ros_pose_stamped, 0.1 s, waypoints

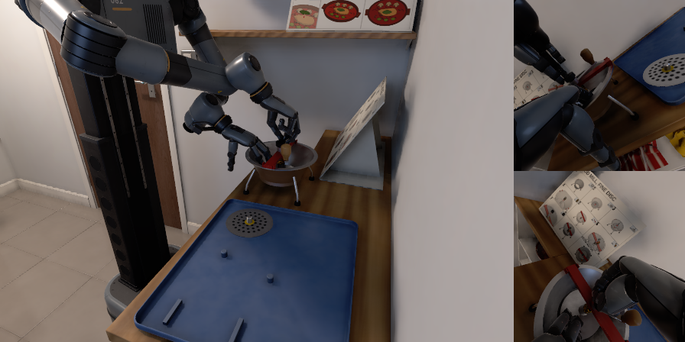R 530 105 153, -2 1 -100, 84 55 -1, 0, tips 22 46 118, 24 54 124, 6 62 125, -14 43 56. L 442 58 58, 17 3 -98, -95 -26 -17, 96, tips 17 13 122, 29 -105 124, 6 -106 125, -18 -107 121. Base. Camera 900 -638 467, -47 76 -45, 85 52 -1
right_pose: {position: {x: 0.5299, y: 0.1050, z: 0.1533}, orientation: {x: -0.477, y: -0.879, z: 0.000, w: 0.010}}
right_gripper: {position: 0.0000}
right_thumb: {thumb_x: 0.0221, thumb_y: 0.0457, thumb_z: 0.1184}
right_index: {index_x: 0.0242, index_y: 0.0544, index_z: 0.1239}
right_middle: {middle_x: 0.0056, middle_y: 0.0621, middle_z: 0.1251}
right_ring: {ring_x: -0.0136, ring_y: 0.0431, ring_z: 0.0560}
left_pose: {position: {x: 0.4422, y: 0.0579, z: 0.0577}, orientation: {x: -0.791, y: 0.606, z: -0.058, w: 0.066}}
left_gripper: {position: 0.0960}
left_thumb: {thumb_x: 0.0169, thumb_y: 0.0130, thumb_z: 0.1218}
left_index: {index_x: 0.0289, index_y: -0.1047, index_z: 0.1240}
left_middle: {middle_x: 0.0056, middle_y: -0.1064, middle_z: 0.1252}
left_ring: {ring_x: -0.0180, ring_y: -0.1070, ring_z: 0.1210}
base: {forward: 0.0000, left: 0.0000, turn_left: 0.000}

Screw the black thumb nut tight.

right_pose: {position: {x: 0.5303, y: 0.0980, z: 0.1491}, orientation: {x: -0.478, y: -0.879, z: 0.007, w: 0.007}}
right_thumb: {thumb_x: 0.0180, thumb_y: 0.0318, thumb_z: 0.1225}
right_index: {index_x: 0.0252, index_y: 0.0637, index_z: 0.1241}
right_middle: {middle_x: 0.0056, middle_y: 0.0649, middle_z: 0.1234}
right_ring: {ring_x: -0.0136, ring_y: 0.0421, ring_z: 0.0610}
left_pose: {position: {x: 0.4416, y: 0.0584, z: 0.0495}, orientation: {x: -0.792, y: 0.606, z: -0.046, w: 0.053}}
left_thumb: {thumb_x: 0.0168, thumb_y: 0.0126, thumb_z: 0.1220}
left_index: {index_x: 0.0291, index_y: -0.1053, index_z: 0.1242}
left_middle: {middle_x: 0.0056, middle_y: -0.1007, middle_z: 0.1264}
